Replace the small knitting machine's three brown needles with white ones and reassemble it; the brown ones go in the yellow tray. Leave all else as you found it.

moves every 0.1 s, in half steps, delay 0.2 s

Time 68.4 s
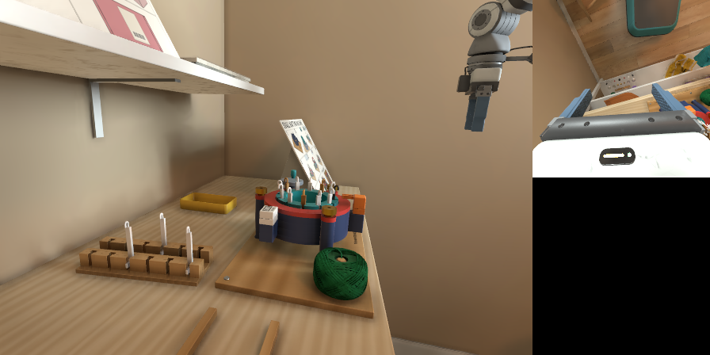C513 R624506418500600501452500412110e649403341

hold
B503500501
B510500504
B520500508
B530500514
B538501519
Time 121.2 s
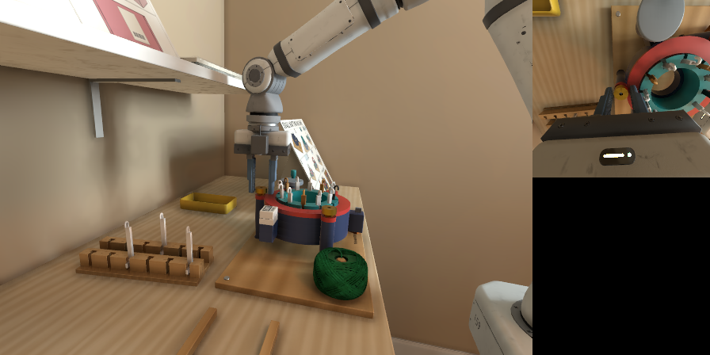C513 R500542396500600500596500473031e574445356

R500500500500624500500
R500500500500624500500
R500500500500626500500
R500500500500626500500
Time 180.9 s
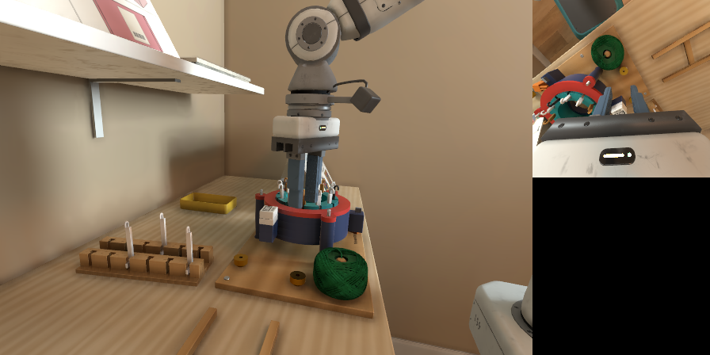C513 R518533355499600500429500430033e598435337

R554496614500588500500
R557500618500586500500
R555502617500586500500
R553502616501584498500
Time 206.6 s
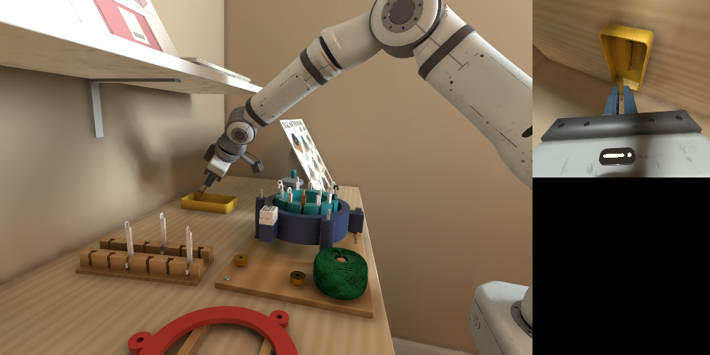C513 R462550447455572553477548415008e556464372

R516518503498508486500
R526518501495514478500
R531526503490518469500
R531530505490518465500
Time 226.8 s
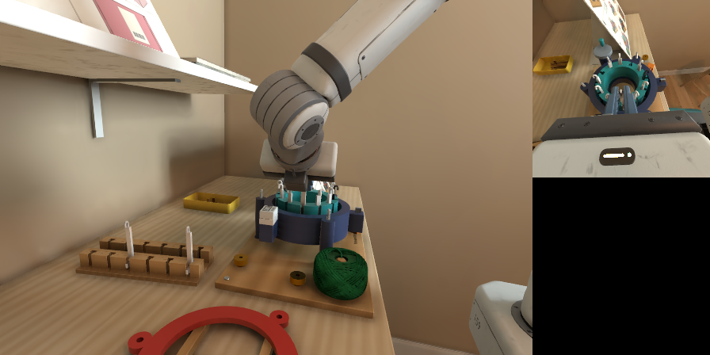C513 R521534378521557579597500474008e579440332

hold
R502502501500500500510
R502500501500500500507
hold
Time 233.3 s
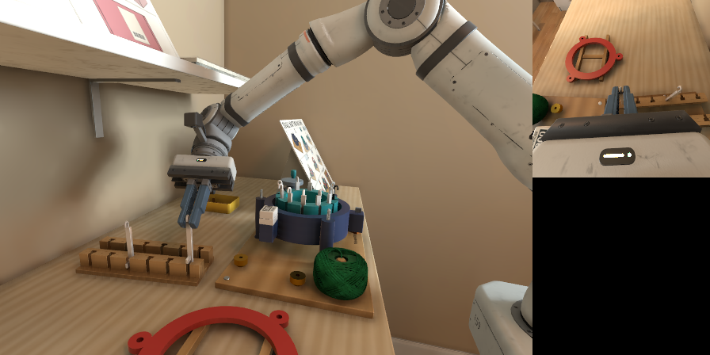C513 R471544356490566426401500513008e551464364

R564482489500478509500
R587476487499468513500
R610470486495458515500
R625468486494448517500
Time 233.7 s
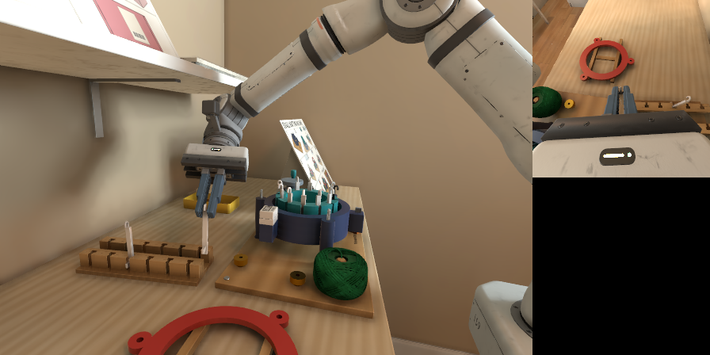C513 R478540355494566425400496504008e556460363

R634460490493434515500
R635454502496418509500
R627452520502400505500
R615448537506386505500
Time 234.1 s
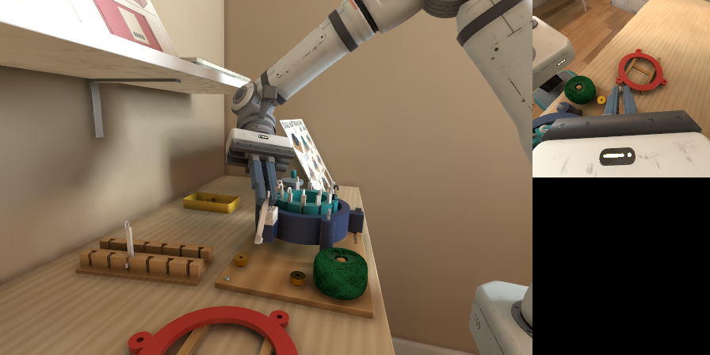C513 R506532353518564425409483463008e566451359

R601446548509378504500
R589446556511376505500
R580446560512374508500
R573446562511374509500
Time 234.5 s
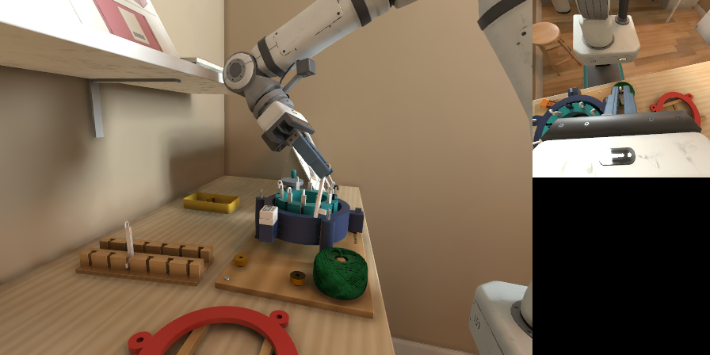C513 R527523359558568455454482413008e570447352

R555452562508376510500
R535462564507376510500
R507476567506376507500
R484488565508378506500
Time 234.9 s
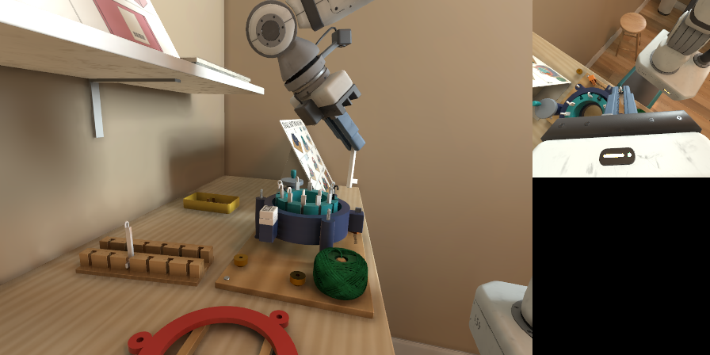C513 R543512373562574526548490413008e587438340

R453502565511378505500
R432514564513380506500
R413524562513382506500
R405530556512388508500
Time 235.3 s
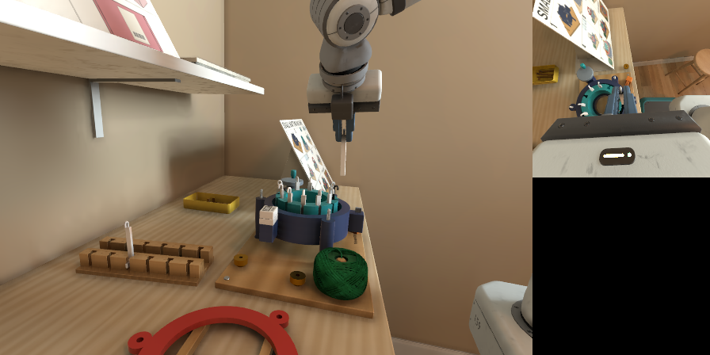C513 R538511387517572567598496480008e610434334

R412530544511404509500
R426526532507420510500
R446518522505440509500
R462514516504458506500
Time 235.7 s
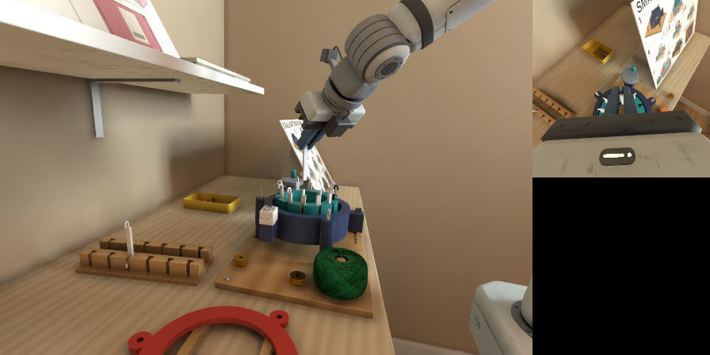C513 R520517397464566566587499549008e618433332

R479516508501476503500
R492520503499490502500
R498516499
hold
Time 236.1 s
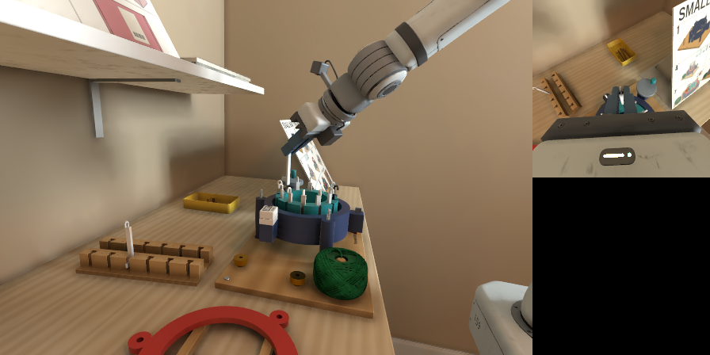C513 R513520400446563555571500570008e615433333

hold
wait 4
R501500503
R501504503
R501506503499500502500
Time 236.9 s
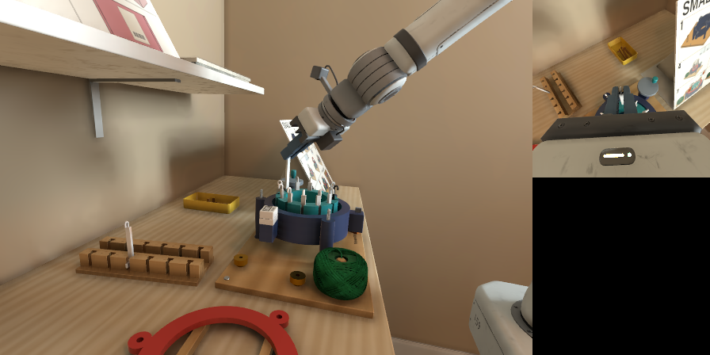C513 R513522400445563555571501571008e614433334

R500508500
R500508500
R500508500
R500508500
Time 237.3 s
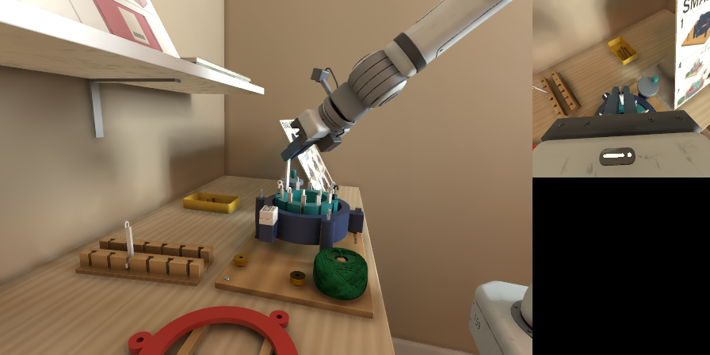C513 R513523400444563555571501571008e614433334

R500510500
R500510500
R500510500
R500508500
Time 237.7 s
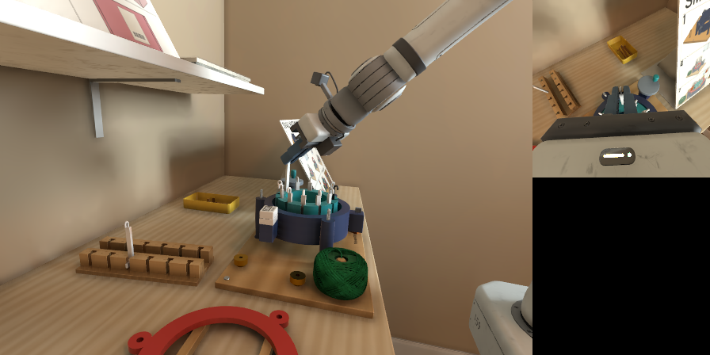C513 R513525400444563555571501571008e612433335

hold
hold
hold
R502512501
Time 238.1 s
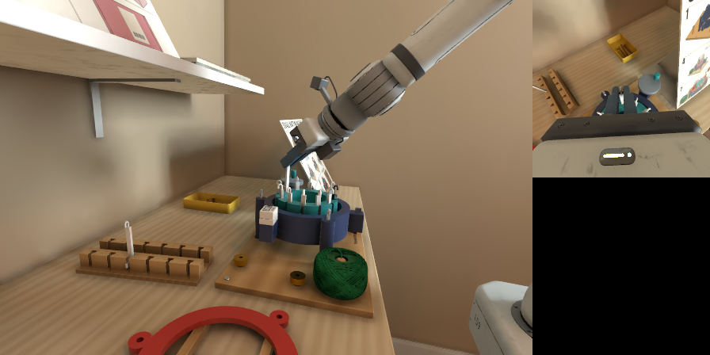C513 R513527400444563555571501571008e611434335

R502526501
R500542500
R500548500
R501544498
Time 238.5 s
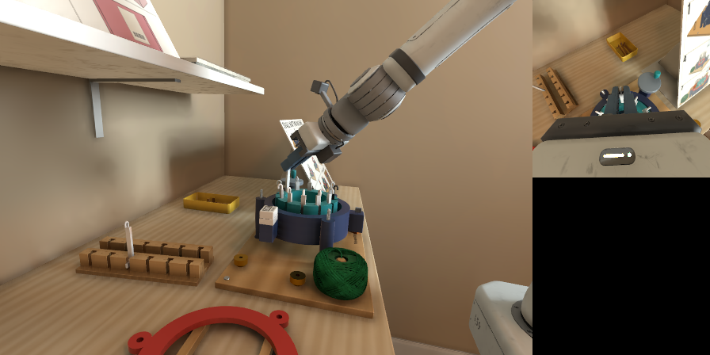C513 R513529400444563555571501571008e610434336

R500530500
R501516498
R500506500500500500510
R500500500500500500507
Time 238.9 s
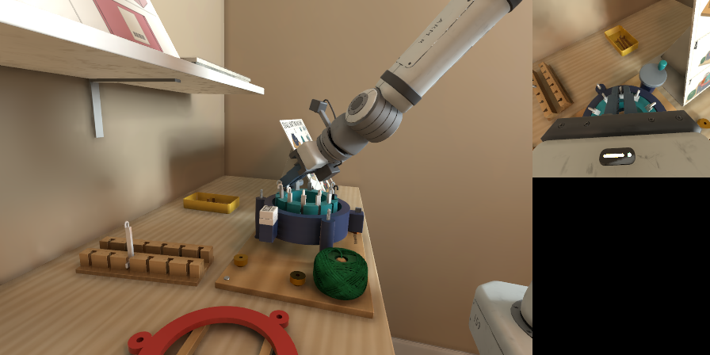C513 R513537400444563555571501571008e603434339

hold
hold
hold
hold
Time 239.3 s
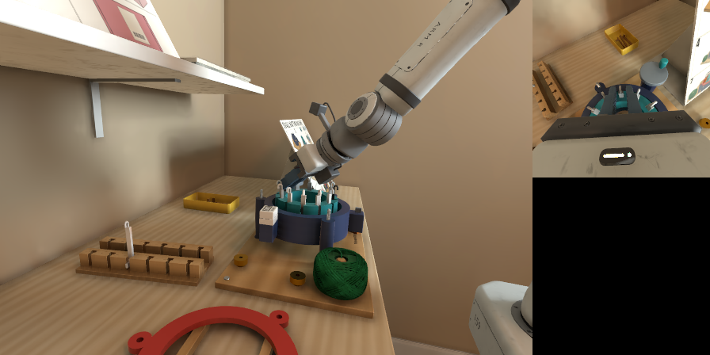C513 R513538400444563555571501571015e603435340

hold
R500486500
R500468500
R499442497
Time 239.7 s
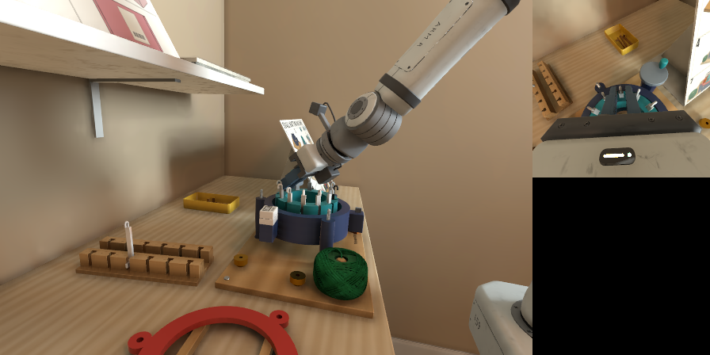C513 R513538400444563555571501571015e603435340

R492424494
R471424482504502506500
R447438467507506510505
R420462453507514510500
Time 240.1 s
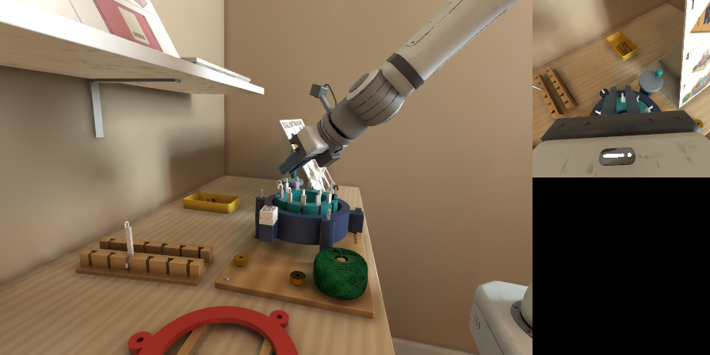C513 R513528400444563555571501571015e610434336

R406480445507522508500
R400506440506532505500
R401524438505538502500
R403536439504540500500
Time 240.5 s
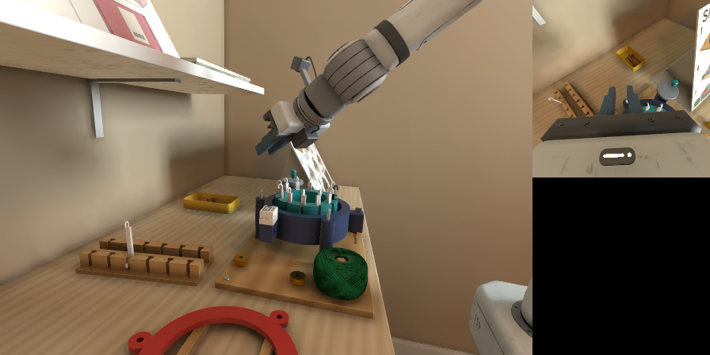C513 R499518391446557563577503564020e604434336

R405538438503540499500
R407540438503540499500
R409542439503540499500
R409546439501540498500
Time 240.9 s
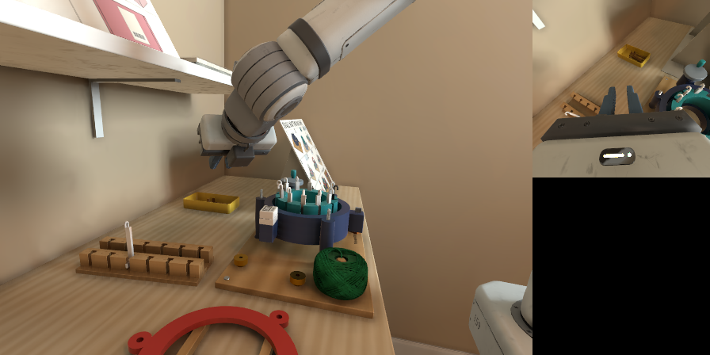C513 R478524378466554577592502540020e576442333

R409548439501540498500
R413548441500538500500
R417546445500534500500
R431538454499528502500
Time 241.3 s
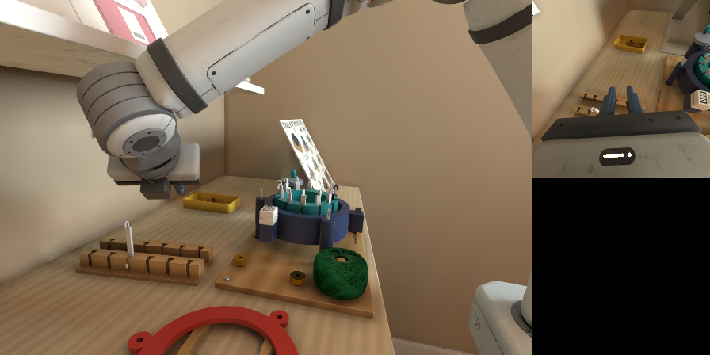C513 R460534365491554583599500511020e547461325

R448528465499522502500
R470516480501512503500
R486510492502506501500
hold
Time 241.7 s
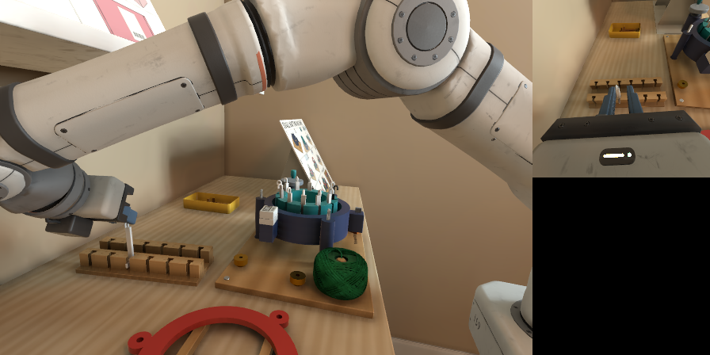C513 R445542355509555583599500489020e529486319

R497500501
hold
hold
hold
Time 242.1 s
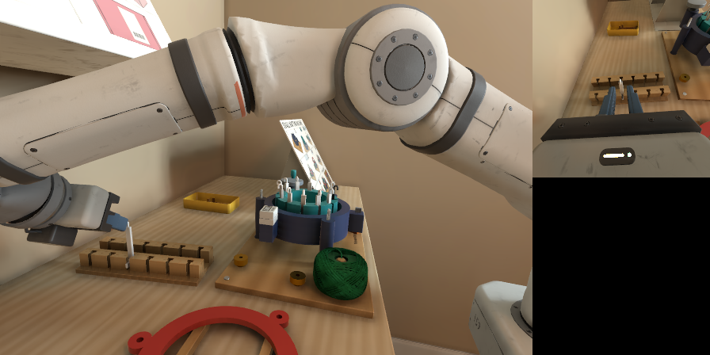C513 R443544353511554583599500487020e526492319

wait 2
R502506510
R504512521
R504520535
R504524539
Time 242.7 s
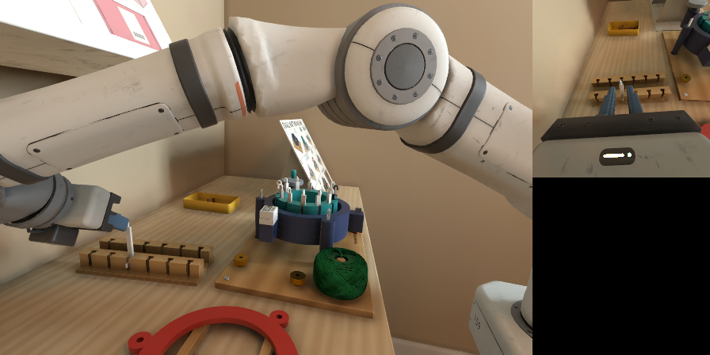C513 R444544355511554583599500487020e526491319

R506522536
R506516527
R502508514
hold
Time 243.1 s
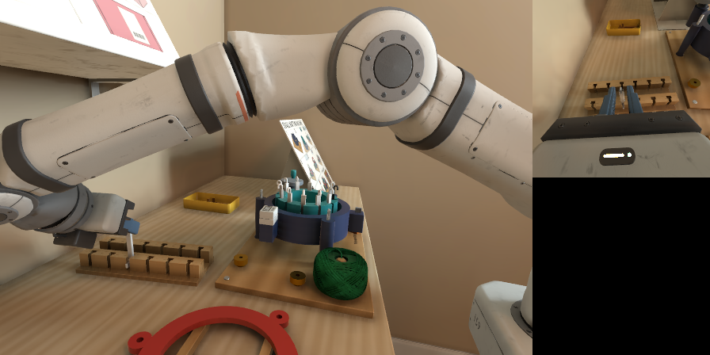C513 R444549362511554583599500487020e526491322

hold
R500500500498500499480
hold
hold
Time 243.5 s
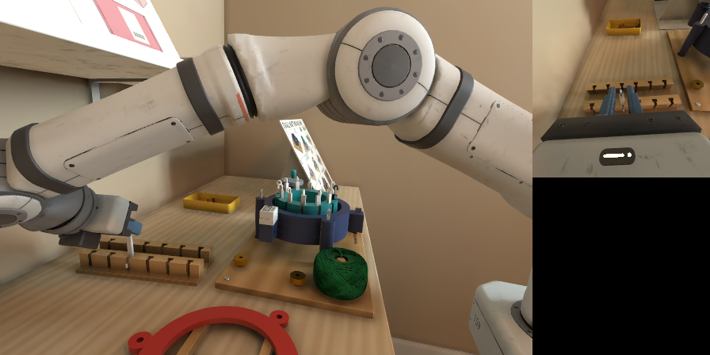C513 R444550363511554583599500487020e526491323

hold
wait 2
R501486498
R501470498
R503454499
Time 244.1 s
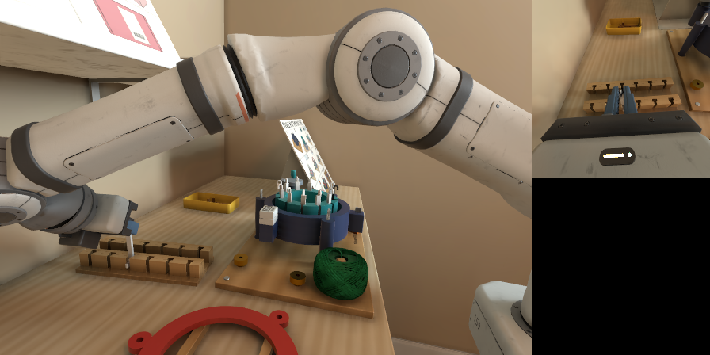C513 R444550363511555583599500487008e526491324

R506450501501502503500
R521458498500502504500
R542470495500504509500
R568472489501506513500
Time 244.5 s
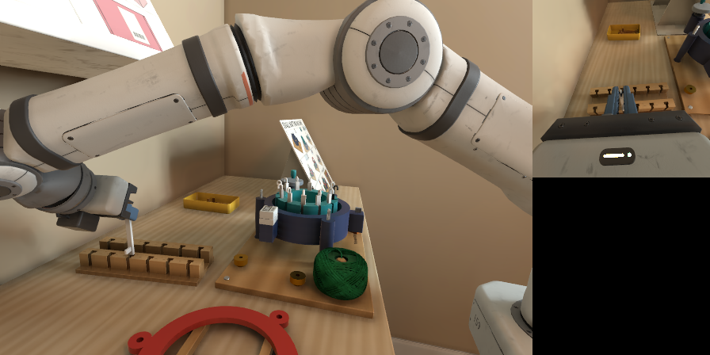C513 R445542363511555583599500486008e528487324

R589468488501508518500
R605460486502510521500
R614456486501514522500
R619452490501524522500
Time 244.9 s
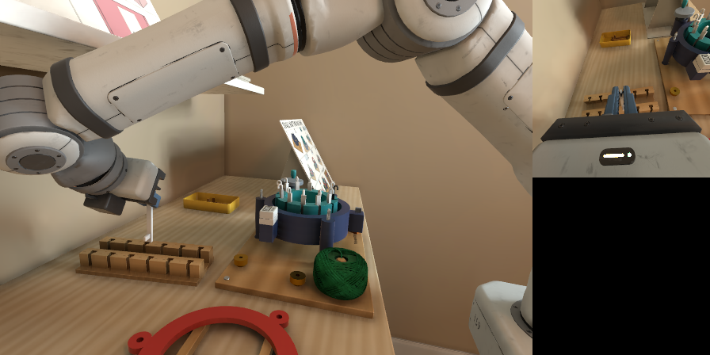C513 R458536362509555583598510483008e538471323

R621450495499538522500
R621448504497560521500
R618444511492578523500
R607442520487596525500
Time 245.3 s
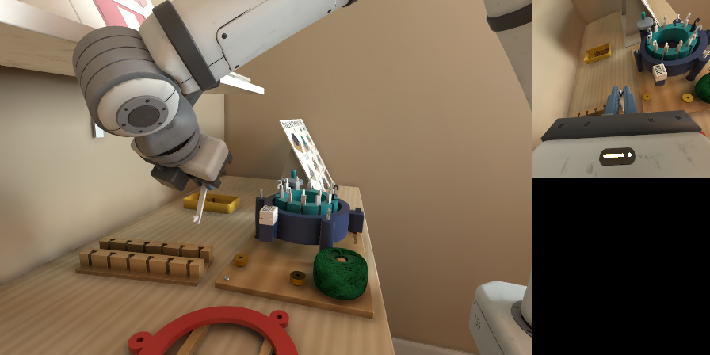C513 R482527360513557581591526468008e556454324

R593444522482610525500
R582446524482616529500
R573446524486616531500
R569446527490614531500
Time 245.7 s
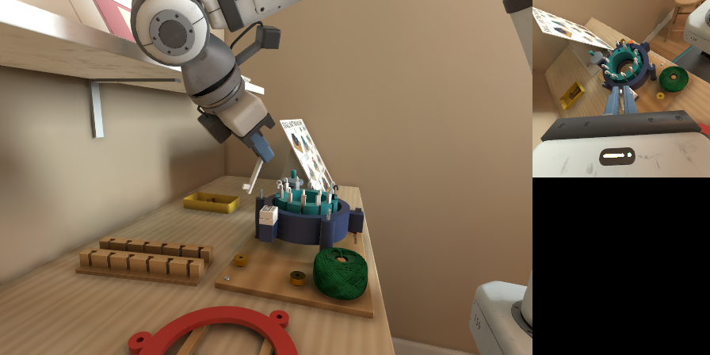C513 R504515363547568556548533419008e565448332

R563452531494614528500
R557462534495616522500
R553472539493616516500
R544486544486614511500
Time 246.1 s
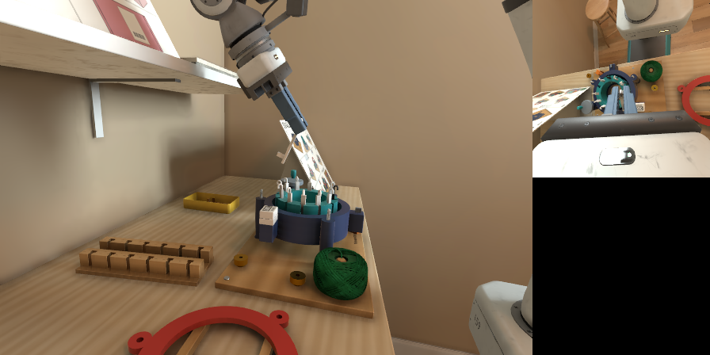C513 R519505369555583505466528410008e574443343

R538498548479614508500
R530510551470612508500
R521518556464610512500
R515522559463608518500
